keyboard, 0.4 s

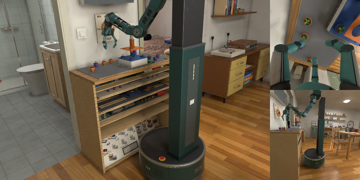R -232 316 1815, -1 100 1, 57 1 -82, 68, tips 0 -42 152, 37 21 152, -37 21 153. Base. Camera 1307, -2 37 93, 100 4 0

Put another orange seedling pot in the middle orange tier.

> a46 f46 w18 k6 q1 j1
